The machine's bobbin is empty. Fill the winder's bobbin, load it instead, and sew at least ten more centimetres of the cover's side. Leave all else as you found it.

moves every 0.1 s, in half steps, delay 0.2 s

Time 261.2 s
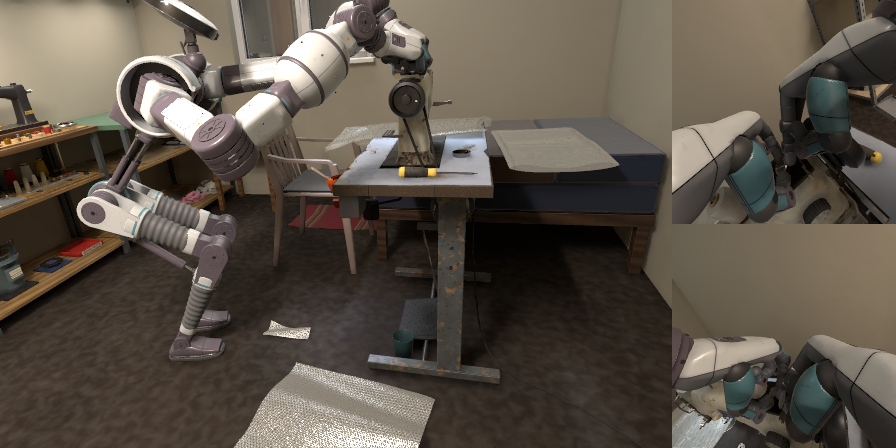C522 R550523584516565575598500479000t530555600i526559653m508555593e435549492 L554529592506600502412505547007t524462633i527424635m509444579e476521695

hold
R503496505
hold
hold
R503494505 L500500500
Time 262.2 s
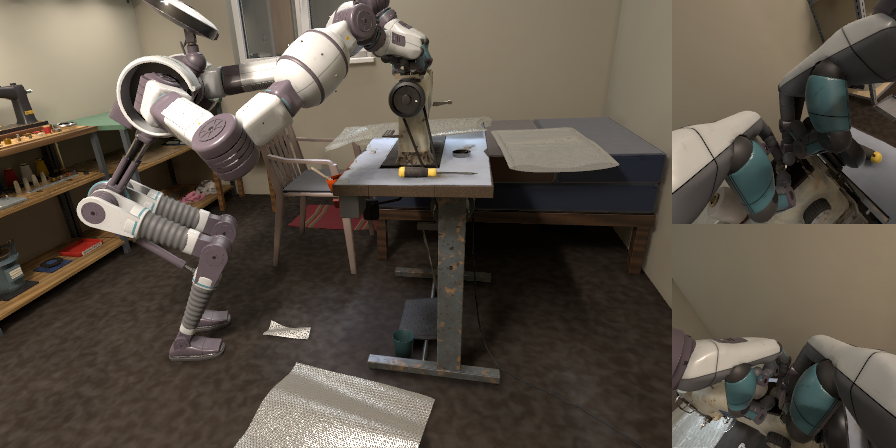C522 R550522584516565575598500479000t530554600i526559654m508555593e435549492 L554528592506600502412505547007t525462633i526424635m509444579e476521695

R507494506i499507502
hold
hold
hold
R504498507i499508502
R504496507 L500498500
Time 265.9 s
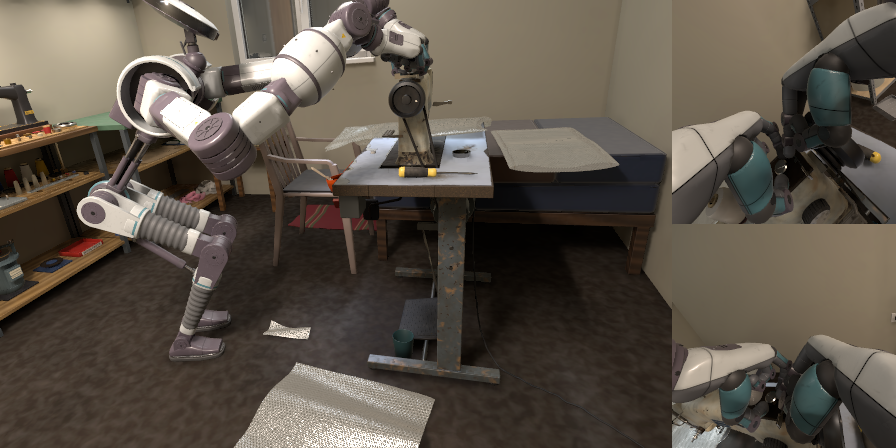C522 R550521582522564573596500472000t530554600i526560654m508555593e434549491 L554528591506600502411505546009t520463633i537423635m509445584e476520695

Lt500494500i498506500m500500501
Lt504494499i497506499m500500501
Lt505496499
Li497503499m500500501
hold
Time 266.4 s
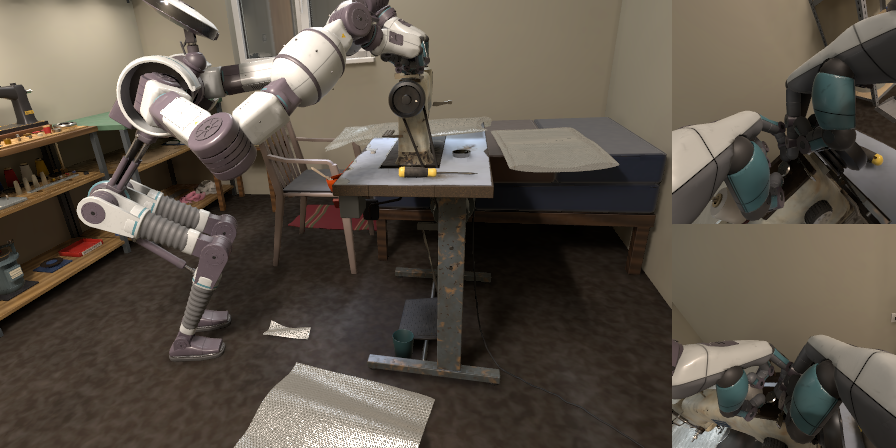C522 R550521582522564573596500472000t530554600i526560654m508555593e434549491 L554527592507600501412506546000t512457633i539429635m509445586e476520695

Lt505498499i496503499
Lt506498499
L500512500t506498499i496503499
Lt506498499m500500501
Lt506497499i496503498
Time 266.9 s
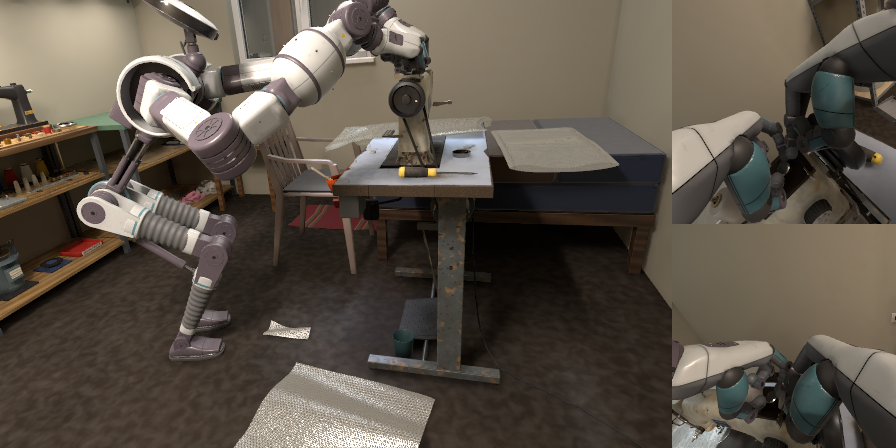C522 R550521582522564573596500472000t530554600i526560654m508555593e434549491 L554527592506600502412505547004t515459633i535426636m509445587e476520695

hold
Lt502502500i500500499
Lt500503500i502497500
Lt499504501i502497500
Lt498503501i503498500
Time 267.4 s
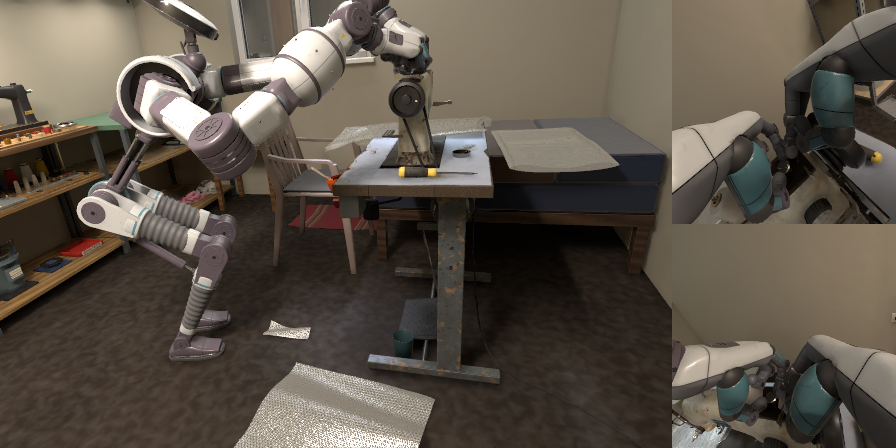C522 R550521582522564573596500472000t530554600i526560654m508555593e434549491 L554528592506600502412505547006t517461632i533424635m509445588e476520695

Lt495502502i505501500
Lt493500502i506503500
Lt492499501i505504500
Lt496498501i502504500
Lt501496500i499505500
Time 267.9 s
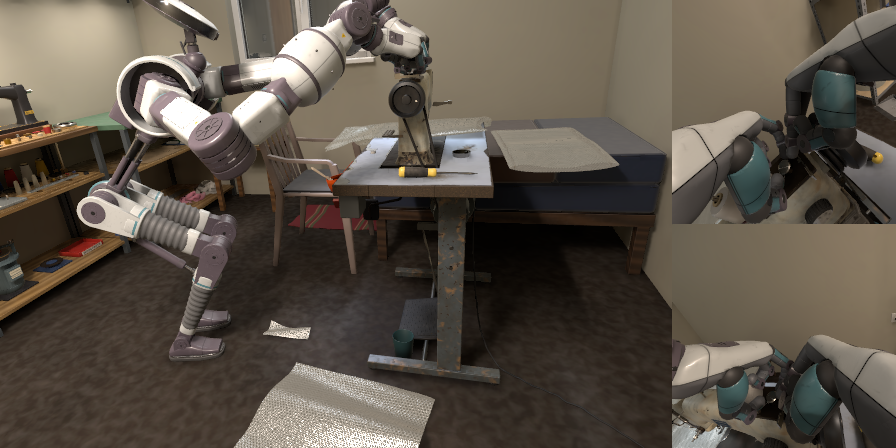C522 R550521582522564573596500472000t530554600i526560654m508555593e434549491 L555527592506600502411505546005t511460633i539425634m509444588e476520695

Lt504494500i497506500
Lt505495499i497505500
hold
Lt504498499
hold
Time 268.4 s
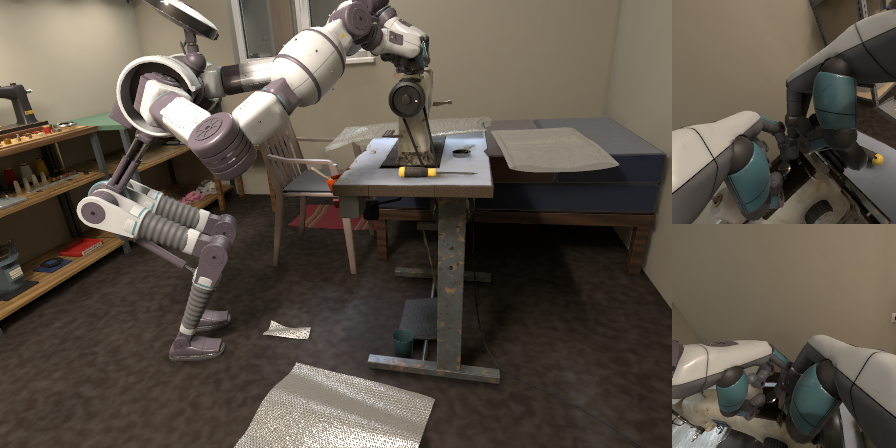C522 R550521582522564573596500472000t530554600i526560654m508555593e434549491 L555527592507600501412505546000t512457633i538428635m509444588e476520695

Lt504498499
Lt505498499i497504498
hold
hold
Li497504499
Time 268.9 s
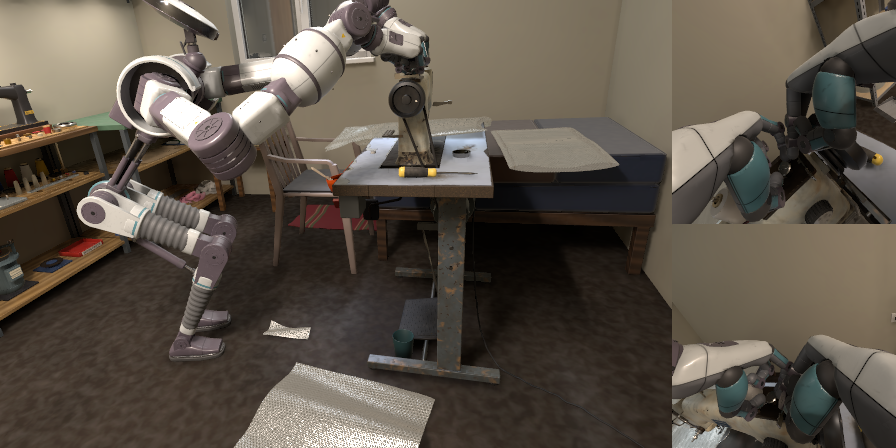C522 R550521582522564573596500472000t530554600i526560654m508555593e434549491 L555527592507600501412505547001t513458633i537428635m509445588e476520695

hold
Lt501499500i499502499
Lt499503500i502499499
Lt498505501i503497500
Lt500505500i500496500
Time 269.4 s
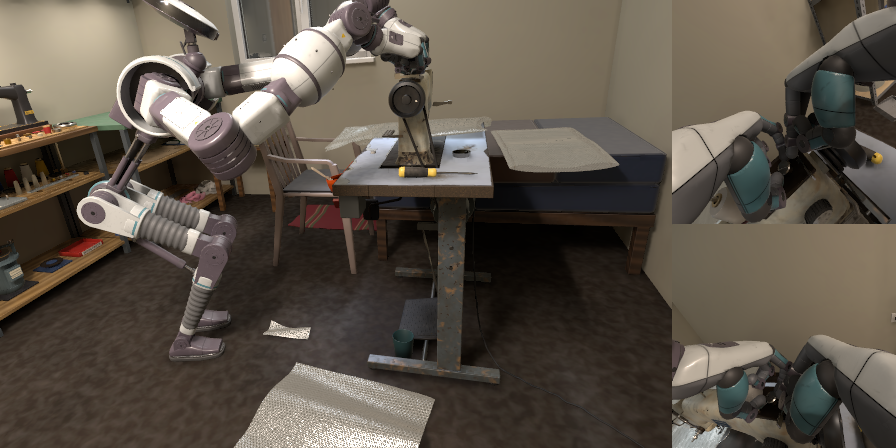C522 R550521582522564573596500472000t530554600i526560654m508555593e434549491 L554528592506600502412505547002t514458632i537426635m509445588e476520695

Lt505505501i496495501
Lt509506501i492495501
Lt511505502i491497501
Lt498499500i501500500
Lt499500500i500499500m500501503
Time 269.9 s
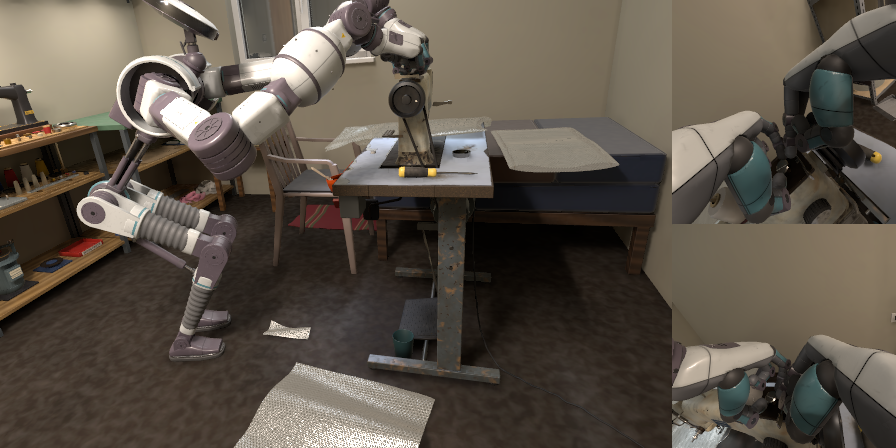C522 R550521582522564573596500472000t530554600i526560654m508555593e434549491 L554529591506600502412504547011t522464633i530421635m509445588e476521695

Lt502502500i497497500m500501505
Lt504503501
hold
Lt501499500i499502500
Lt500495500i499505500
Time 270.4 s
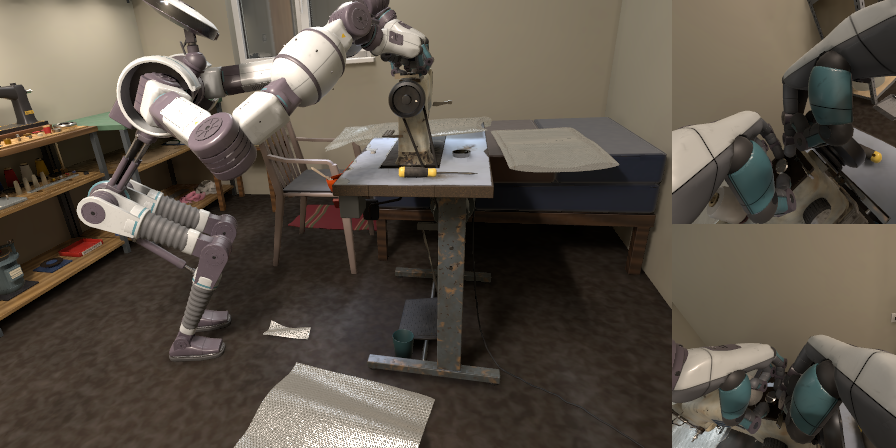C522 R550521582522564573596500472000t530554600i526560654m508555593e434549491 L554529592506600502412505547014t524466633i527418635m509446593e476521695

hold
Lt499499500i500505500
Lt500501499i500501499
Lt501496497i501505497m500500498
Lt501491496i501508496m500501496
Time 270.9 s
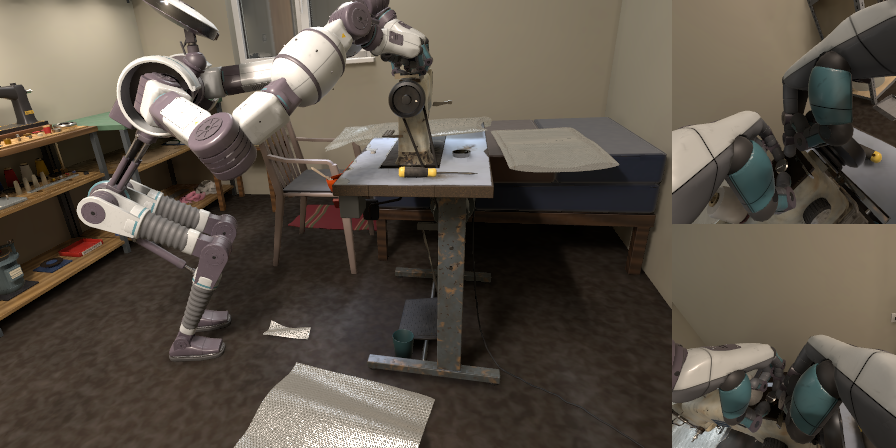C522 R550521582522564573596500472000t530554600i526560654m508555593e434549491 L554529592506600502412505547010t524464633i526423635m509446593e476521695

Lt501490496i501509496
Lt501490497i501510497m500500496
Li502510496m500500496
Lt502490497m500500496
Lm500500496
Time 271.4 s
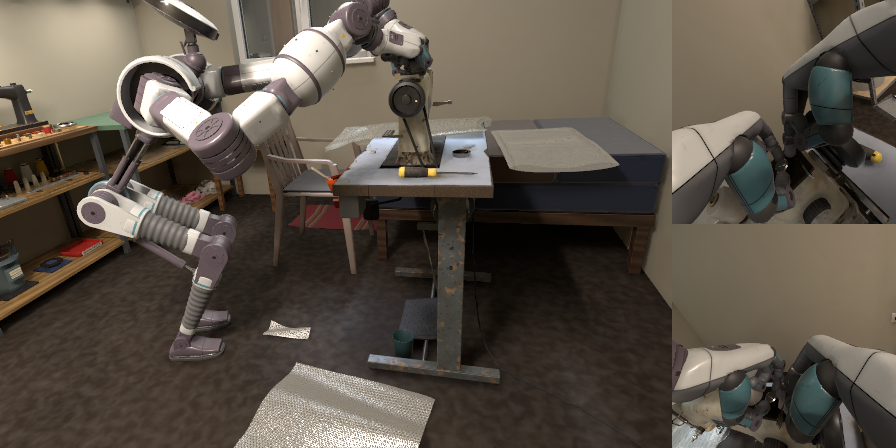C522 R550521582522564573596500472000t530554600i526560654m508555593e434549491 L554529592506600502412505547007t524462632i527424635m509446587e476521695

hold
L499500498m500500496
hold
hold
Lm500499498
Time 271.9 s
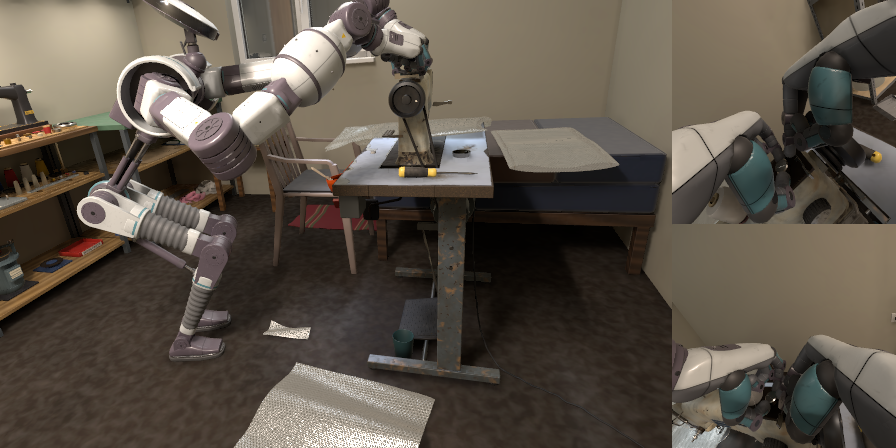C522 R550521582522564573596500472000t530554600i526560654m508555593e434549491 L554529592506600502412505547007t524462633i527424635m509446581e476521695

hold
hold
hold
Ri501507502
hold
Ri502507502
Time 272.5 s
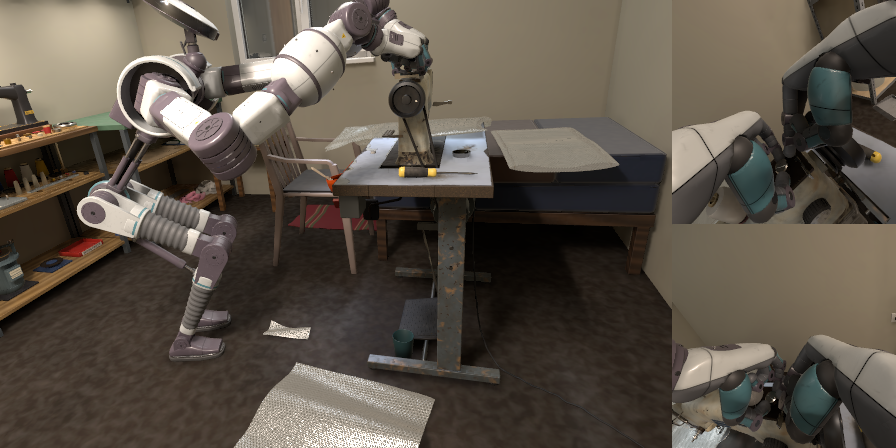C522 R550521582522564573596500472000t530554600i526560654m508555593e434549491 L554529591506600502412505547007t524462633i527424635m509445579e476521695

Ri502506502
Ri502506502
Ri501506502
Ri500506501
Ri500506501
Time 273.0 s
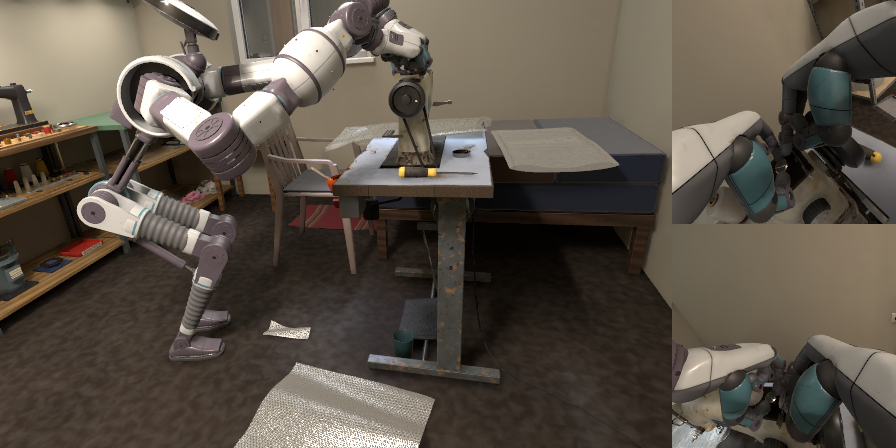C522 R550521582522564573596500472000t530555600i529568656m508555593e434549491 L554529591506600502412505547007t524462633i527424635m509445579e476521695

Ri500507501
Ri500507502
hold
Ri500506501
Ri500506501
R496500501500502500500i500506501
R486500505500506500500i500506501
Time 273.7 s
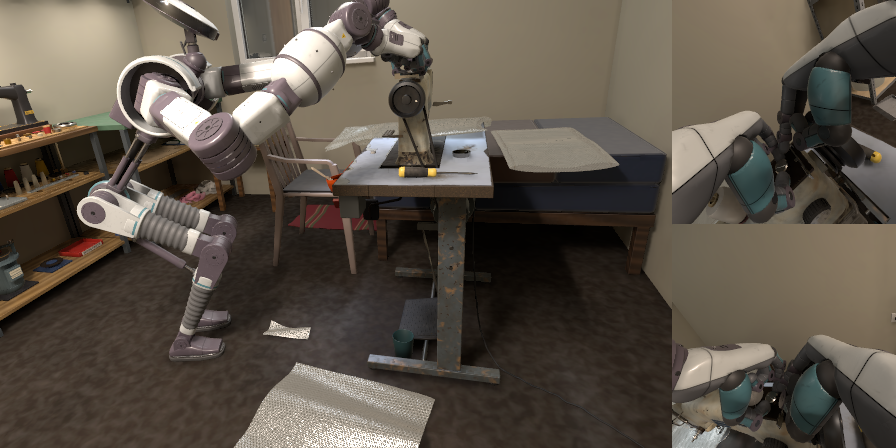C522 R550521582522564573596500472000t530555600i529577658m508555593e434549491 L554529591506600502412505547007t524462633i527424635m509445579e476521695

R475500509498510500500i500506501 Lt503489496i501509496m500499500
R464500512498514501500i500506500e483488486 L500498500
R459500515498518501500i501506500
R457498516498520501500i501507501
R461498515498516501500i500507501
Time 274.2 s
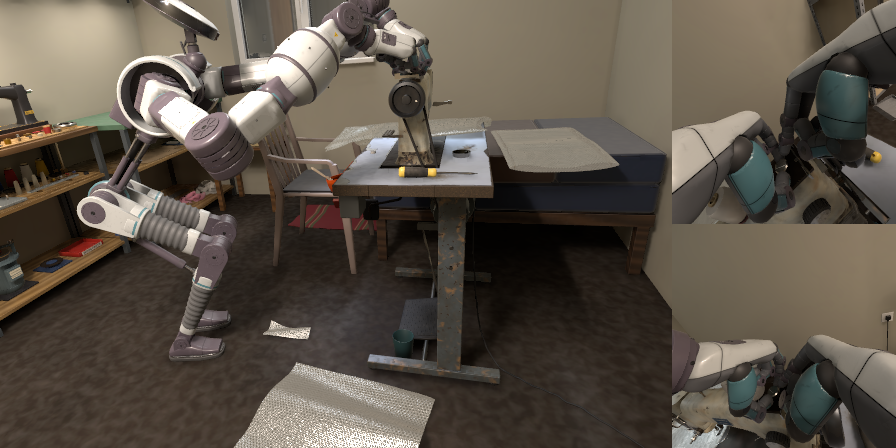C522 R545521584527565571593500464000t530555600i529583659m508555593e431547489 L554529592506600502412505547008t524462633i527424635m509444579e476521695

R471500511498512501500i500507500
R480500507498508501500i500506500
hold
R498500501
Ri500507500
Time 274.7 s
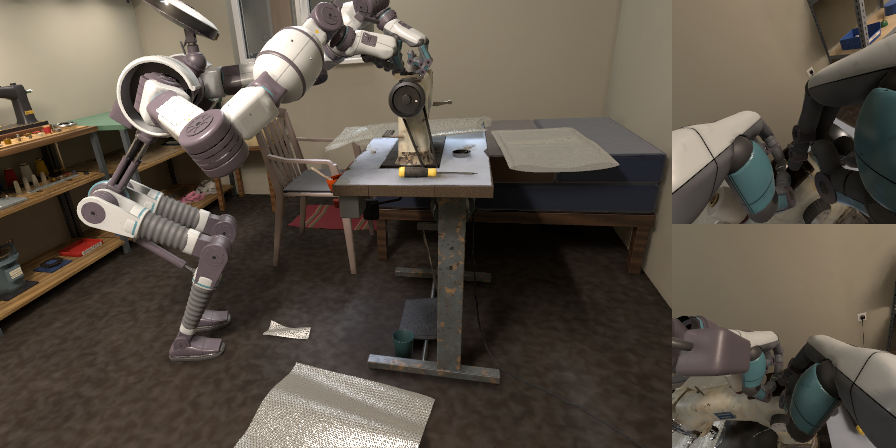C522 R538521587535566566588500453000t530555600i529589659m508555593e430546488 L554529592506600502412505547008t524462633i527424635m509444579e476521695

hold
Ri500507500
Ri500507500
R500500500i501507500
R500500502i501506500
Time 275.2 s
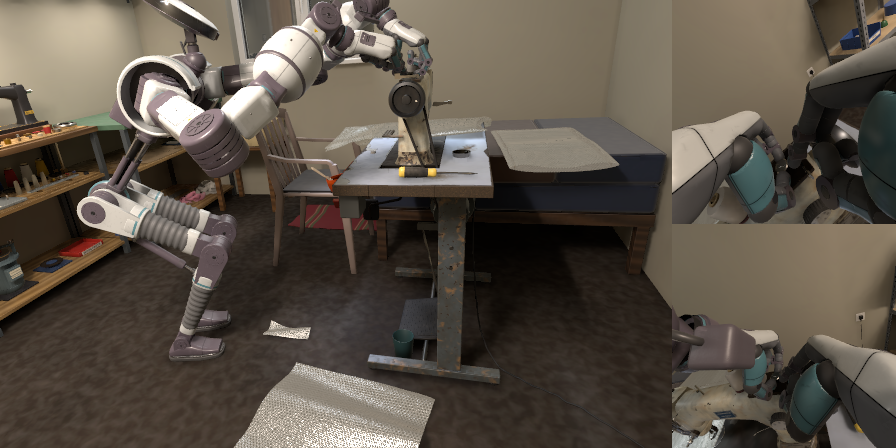C522 R538521587535567566588500453000t530555600i530597660m508555593e430546488 L554529592506600502412505547008t524462633i527424635m509444579e476521695

Ri500506499
Ri500506499
Ri500507499
Ri500507499
Ri500507499
